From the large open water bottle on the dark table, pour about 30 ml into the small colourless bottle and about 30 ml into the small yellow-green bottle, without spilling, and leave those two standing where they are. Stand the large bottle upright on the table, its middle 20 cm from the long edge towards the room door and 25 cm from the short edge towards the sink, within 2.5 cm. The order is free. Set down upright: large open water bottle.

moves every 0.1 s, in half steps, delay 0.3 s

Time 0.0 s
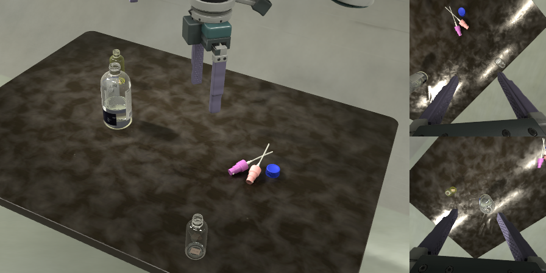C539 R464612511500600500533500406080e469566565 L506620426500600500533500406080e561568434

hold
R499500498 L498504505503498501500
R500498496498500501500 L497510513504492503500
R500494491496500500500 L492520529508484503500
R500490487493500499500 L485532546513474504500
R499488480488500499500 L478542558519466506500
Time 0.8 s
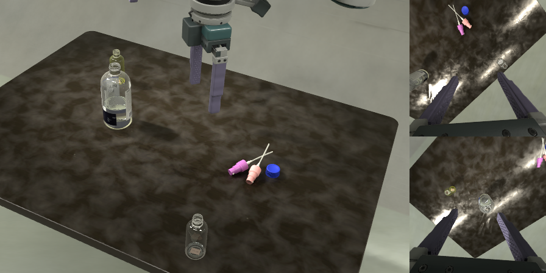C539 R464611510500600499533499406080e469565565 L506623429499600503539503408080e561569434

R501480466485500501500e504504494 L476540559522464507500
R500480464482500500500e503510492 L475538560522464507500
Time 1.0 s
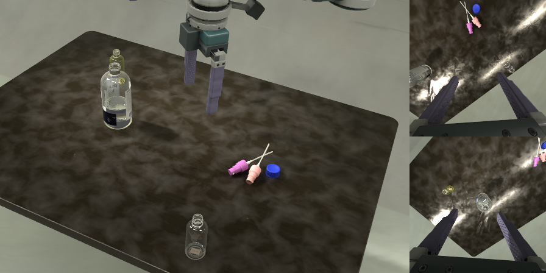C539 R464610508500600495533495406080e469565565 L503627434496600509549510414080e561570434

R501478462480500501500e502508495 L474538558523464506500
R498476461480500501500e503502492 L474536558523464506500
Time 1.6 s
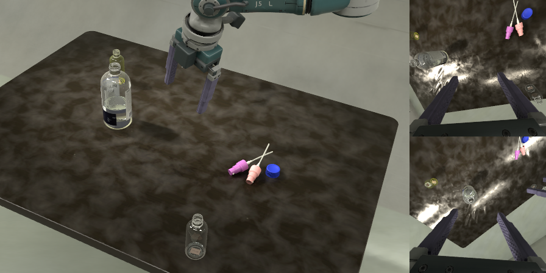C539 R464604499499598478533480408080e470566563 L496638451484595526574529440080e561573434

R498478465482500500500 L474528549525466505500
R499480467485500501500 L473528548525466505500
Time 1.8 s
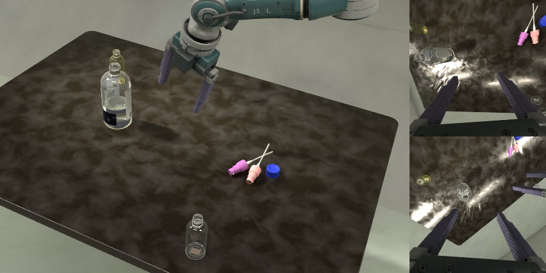C539 R464602495500596472533474409080e470566562 L494641456478593531580535452080e561574435

R499482471485500501500 L472528546525466505500
R501484475487500500500 L471526544525466505500
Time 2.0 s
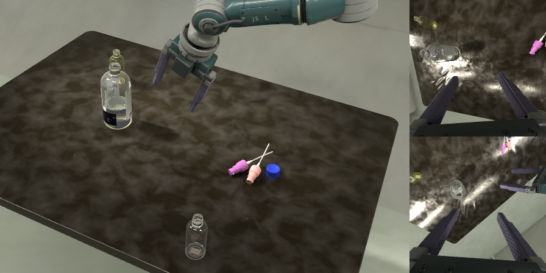C539 R464600491500594467533469411080e470566561 L491644460473590536585540464080e560575435

R500488482489500501500 L472524541525468505500
R501492488 L473524539527468504500
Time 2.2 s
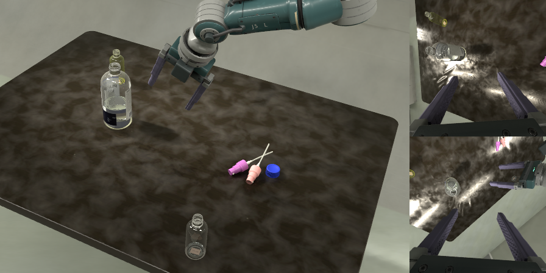C539 R464598488500593462533464413080e471566561 L489647465468586539587543477080e560576435

R501496493 L473524536528468506500
R501498497497500499500 L473522536528468506500
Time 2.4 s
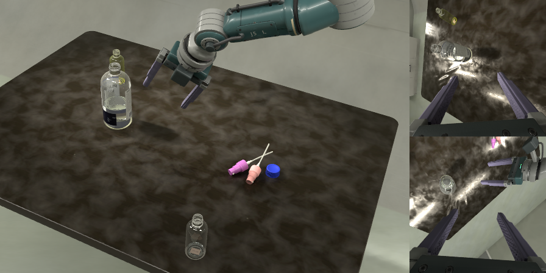C539 R464596486500591458533460415080e471566561 L485650470461581543588546493080e559578435

L475520535528468506500
L474520533530470505500
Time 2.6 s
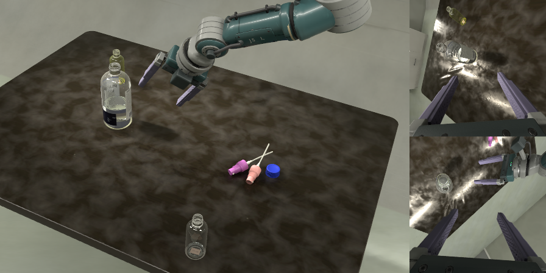C539 R464596485499590457533460415080e471565561 L483651473456578545588547504080e558580435

L477520530530470505500
L477518525530470505500
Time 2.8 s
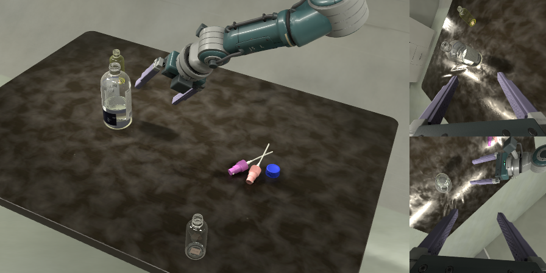C539 R464596485499590456533459415080e471566561 L481653476450573547586548517080e557582435

L477516525530470505500
L479518524530472507500
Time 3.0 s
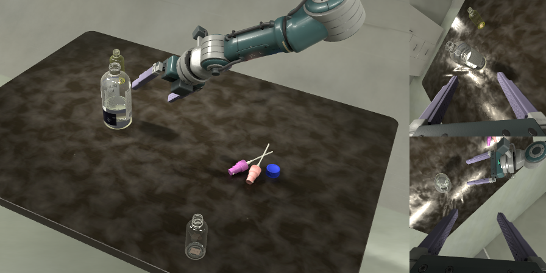C539 R464596485500590456533458415080e471566561 L478655479444567549583547530080e556585436

L481516523530472507500
L485516519532472506500
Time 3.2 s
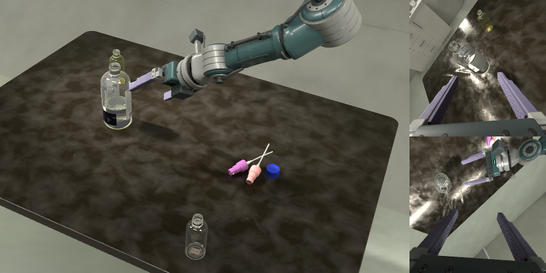C539 R464596485500590456533458415080e471566561 L476657482438562549579545542080e556589437

L485514519532474506500
L488514515533474508500
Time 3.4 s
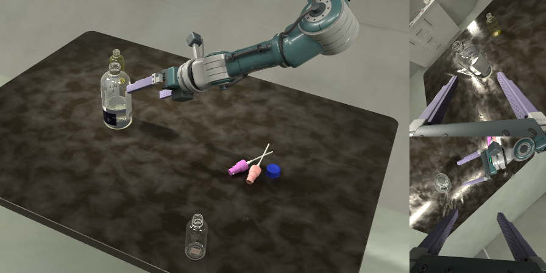C539 R464596485500590456533459415080e471566561 L474659484433555549573542553080e558595440

L489514514533474508500
L492514511534474510500
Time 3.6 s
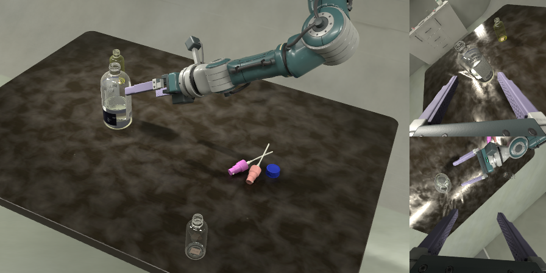C539 R464596485500590456533459415080e471566561 L473660486427549548567537564080e561602444

L494514510534476510500e537570585
L496514506534476510500e531566592
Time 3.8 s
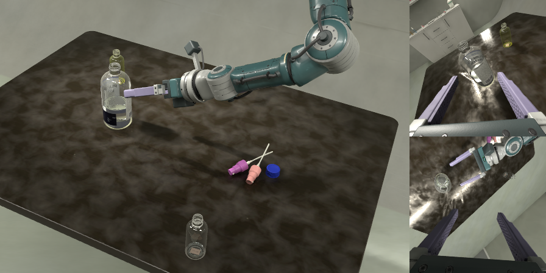C539 R464596485500590456533459415080e471566561 L471661487423542547561531573080e565609449

L500514504534478510500e524556591
L502512504532480510500e513544583
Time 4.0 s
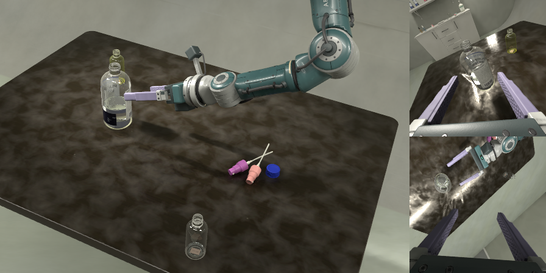C539 R464596485500590456533459415080e471566561 L471663488418535545554524581080e568615456

L504508503531482511500e505534576
L504506503525486510500e500524561
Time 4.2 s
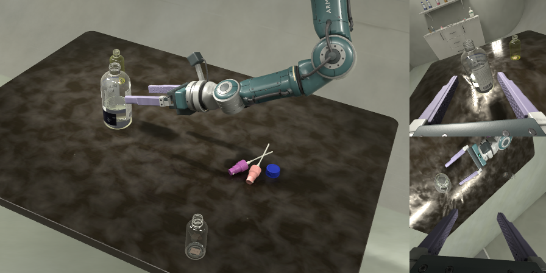C539 R464596485500590456533459415080e471566561 L470664489414527542547516587080e571621465

L503506501517490507500
L502504499508496503500
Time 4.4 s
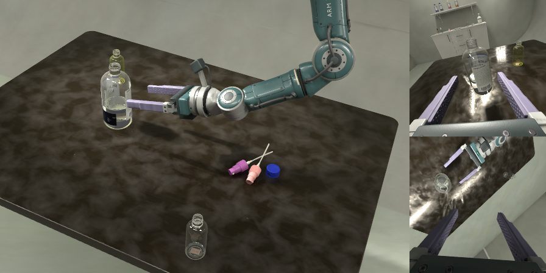C539 R464596485500590456533459415080e471566561 L471665489410520539542508591080e571624472

L500500500503498501500
L500500500
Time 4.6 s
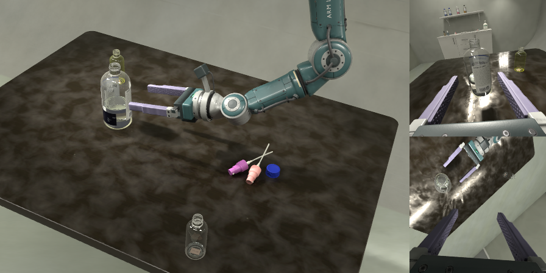C539 R464596485500590456533459415080e471566561 L471666490408514537537502593080e571626477

hold
L500500500
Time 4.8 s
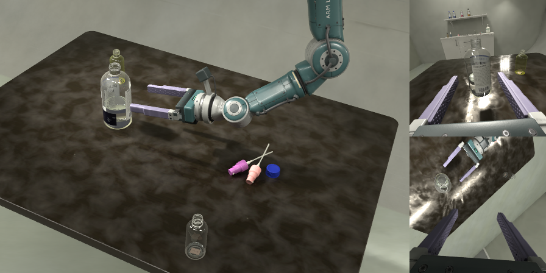C539 R464596485500590456533459415080e471566561 L471666490407512536536500593080e571626477

L498498501
L489498505
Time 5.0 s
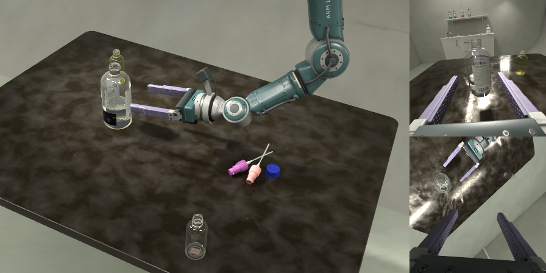C539 R464596485500590456533458415080e471566561 L471666490407512535536500593080e571626477

L475498513
L455498521
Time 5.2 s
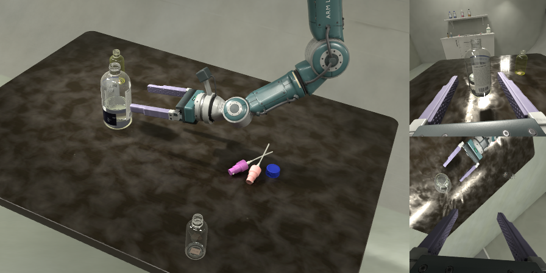C539 R464596485500590456533458415080e471566561 L471666490407512535536500593080e571626477

L438498525
L430498527
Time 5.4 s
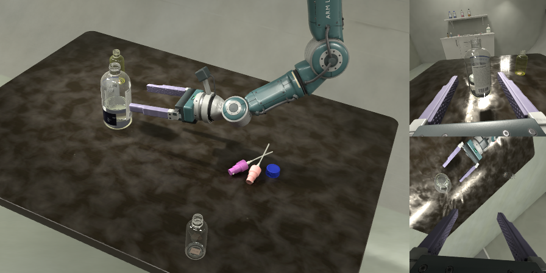C539 R464596485500590456533458415080e471566561 L470666491407513536536501593080e570626478

L430498527
L437500526
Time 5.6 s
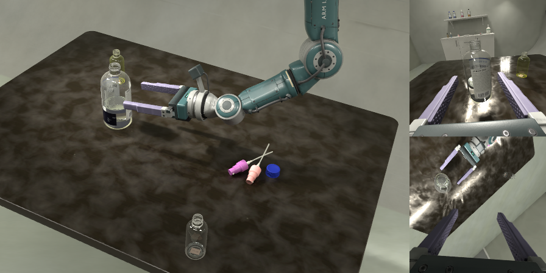C539 R464596485500590456533458415080e471566561 L464665493407512536536500593080e566627479

L446500521
L461500516
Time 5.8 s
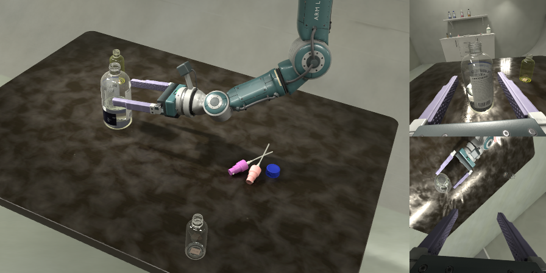C539 R464596485499590456533459415080e471566561 L456665496407512536536500593080e560628480

L475500508
hold
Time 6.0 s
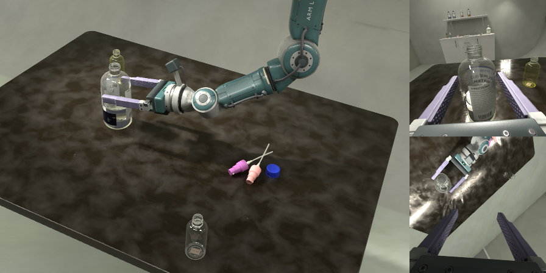C539 R464596485499590456533459415080e471566561 L452665498407512536536500593080e555629481

hold
L500500500
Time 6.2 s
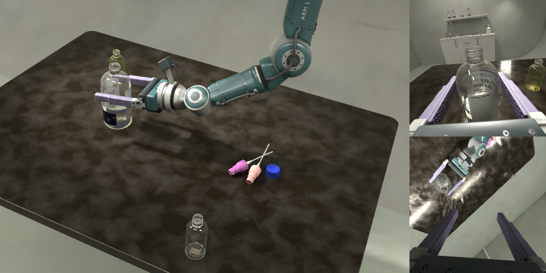C539 R464596485499590456533459415080e471566561 L449665499407512536536500593080e552629482

hold
L500500500500500500497
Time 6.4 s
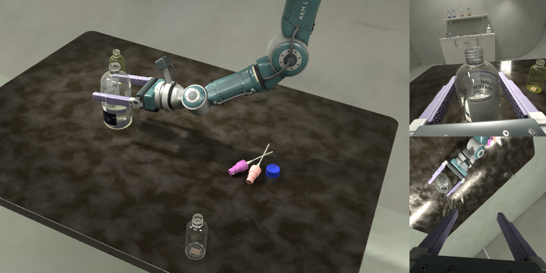C539 R464596485500590456533458415080e471566561 L449665499407513536536500593080e551629482

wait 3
L500500500500500500497
hold
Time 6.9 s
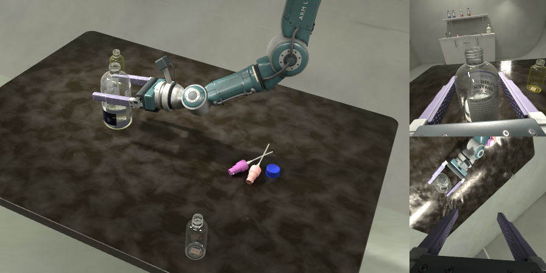C539 R464596485500590456533458415080e471566561 L449665499407513536536500593078e551629482

L500500500500500500497
hold
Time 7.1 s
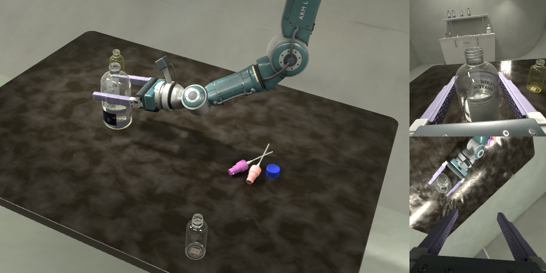C539 R464596485500590456533458415080e471566561 L449665499407512536536500593074e551629482

L500500500500500500497
hold
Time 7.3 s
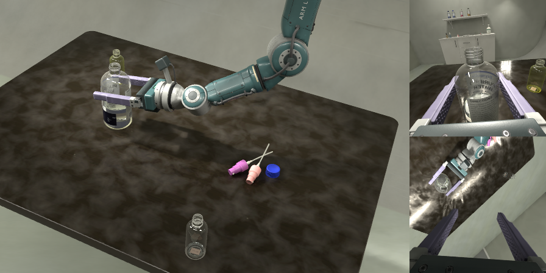C539 R464596485500590456533458415080e471566561 L449665499407513536536500593071e551629482

L500500500500500500497
hold
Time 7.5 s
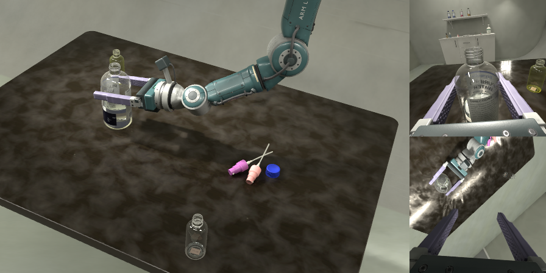C539 R464596485500590456533458415080e471566561 L449665499407512536536500593068e551629482

L500500500500500500497
hold
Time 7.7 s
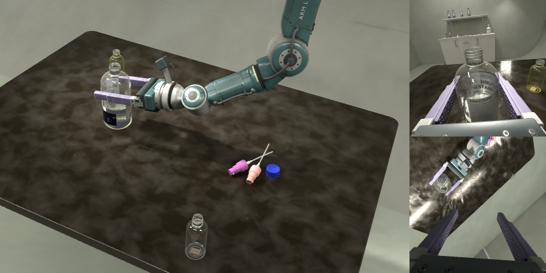C539 R464596485500590456533458415080e471566561 L449665499407512536536500593068e551629482

hold
L500490500
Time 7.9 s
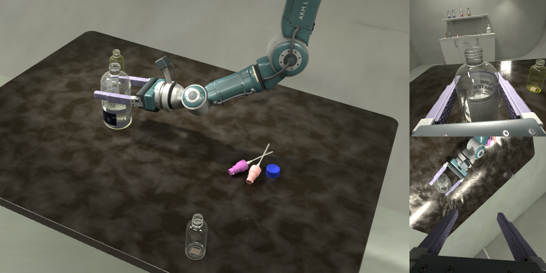C539 R464596485500590456533458415080e471566561 L449665499407512536536500593067e551629482

L498476501498500501500
L492452506492498502500
L486434512484496504500
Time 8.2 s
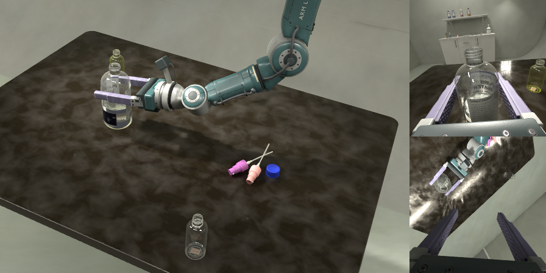C539 R464596485500590456533458415080e471566561 L449665499407513536536500593067e552629482

L479432524474494506497
L476444532468492507500
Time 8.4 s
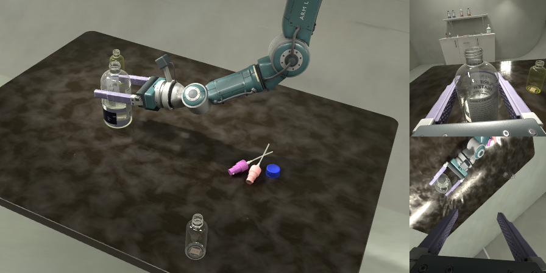C539 R464596485500590456533458415080e471566561 L449663499407513535536501593067e553628480

L476462541463490507500
L478476545462490508500
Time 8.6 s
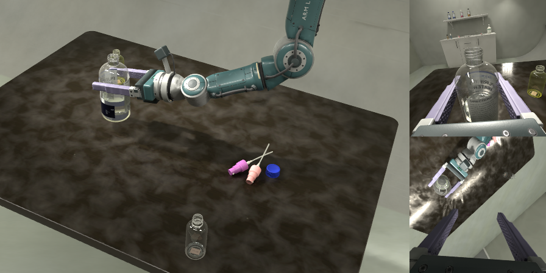C539 R464596485500590456533458415080e471566561 L447657500407514533534507594067e555628477

L483490547462492508500
L484496548461492507500
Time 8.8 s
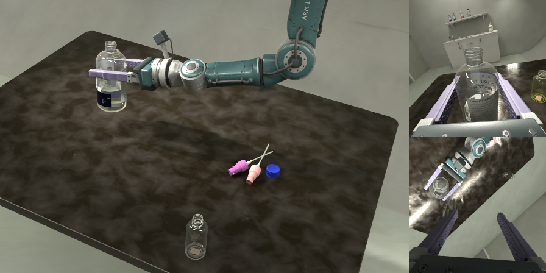C539 R464596485500590456533458415080e471566561 L445652504405515529531518593067e553627476

L489502548460492505500
L491506547460492505500
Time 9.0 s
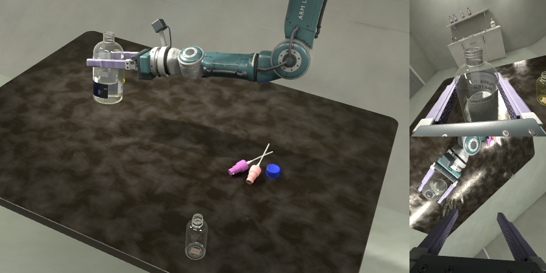C539 R464596485500590456533458415080e471566561 L443650508404516524528531591067e551627477

L495512547460494505500
L497514547460494505500
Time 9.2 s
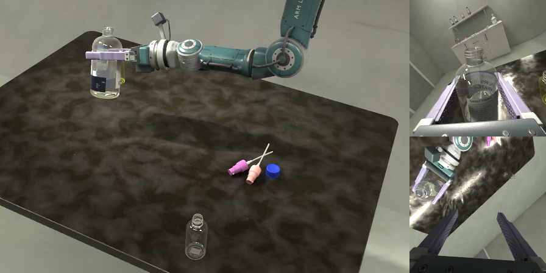C539 R464596485500590456533459415080e471566561 L442650512403517519524543587067e549628480

L499518541459494503500
L499520534461494502500
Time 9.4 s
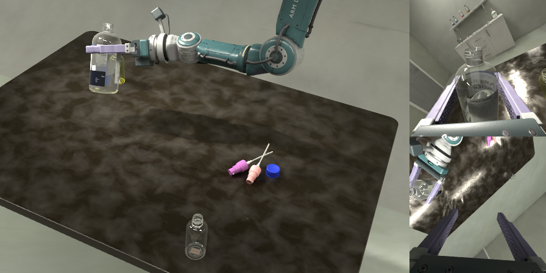C539 R464596485500590456533459415080e471566561 L441651517402517514521554581067e547629484

L499520525465496502500
L500518513471498501500
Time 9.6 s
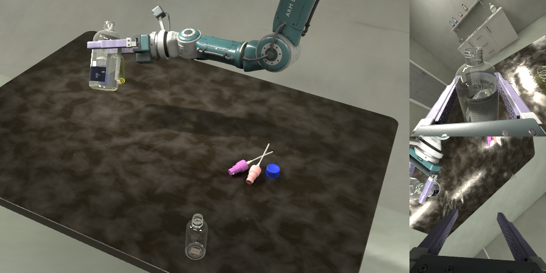C539 R464596485500590456533459415080e471566561 L441652521402517510519565574067e546629489

L500514504480500501500
L500510500488500499500
